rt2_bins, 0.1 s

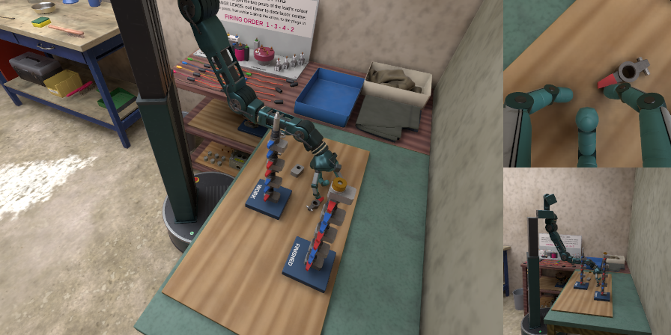R 492 -396 19, 3 -51 -86, -94 27 -20, 41, tips 0 -30 147, 30 17 153, 19 -11 99. Base. Camera 159 -1014 842, 7 68 -73, 100 -9 2

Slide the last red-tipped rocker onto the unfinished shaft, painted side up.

0 132 120 128 128 128 128 185 128 128 128 128 128 128 128 128 128 128 128 128
